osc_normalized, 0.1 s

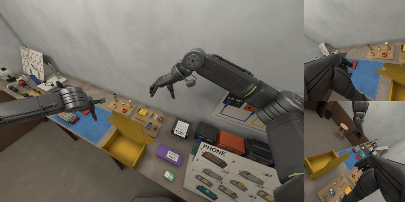R 508 -56 1179, 0 0 -100, 17 99 0, 81, tips 13 -10 103, 18 89 104, 3 90 105, -11 90 102, -24 88 86. L 486 273 1102, 0 1 -100, -91 -42 0, 61, tips 13 11 103, 13 -88 104, 5 -37 63, -9 -34 56, -18 -32 51. Base. Camera 135 -1 1539, 69 -1 -72, -2 -100 0

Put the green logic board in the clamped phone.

[-0.002, -0.005, 0.000, 0.000, 0.000, 0.000, -1.00, 0.000, 0.000, 0.000, 0.000, 0.000, 0.000, 0.000, 0.000, 0.000, 0.000, 0.000, 0.000, 0.000, 0.000, 0.000, -0.002, -0.004, 0.002, 0.000, 0.000, 0.000, -0.50, 0.000, 0.000, 0.000, 0.000, 0.000, 0.000, 0.000, 0.000, 0.000, 0.000, 0.000, 0.000, 0.000, 0.000, 0.000, 0.013, 0.038, -0.034]
